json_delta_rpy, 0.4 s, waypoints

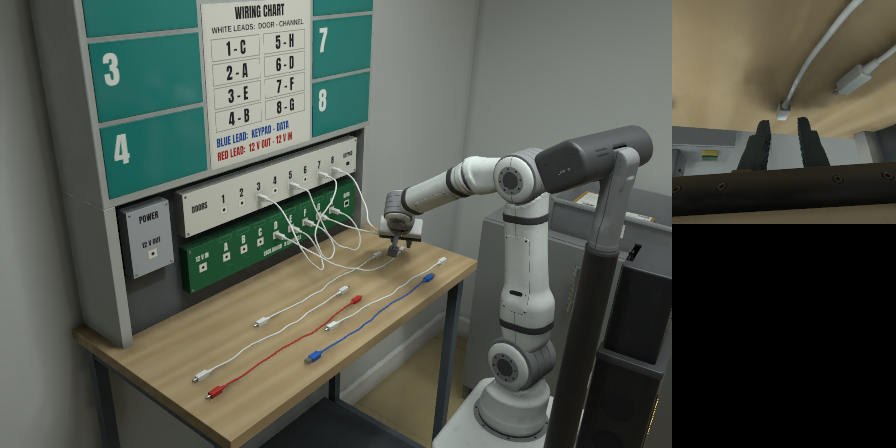R 493 -233 35, 27 -62 -74, 92 40 0, 28. Base. Camera -236 1134 774, 52 -75 -41, -81 -58 2

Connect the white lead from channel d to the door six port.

{"arm": {"position": {"x": 0.9, "y": -2.2, "z": -17.2}, "rotation": {"roll": -0.2, "pitch": 0.2, "yaw": -0.2}}, "base": {"forward": -0.1, "left": 0.0, "turn_left": 0.0}}
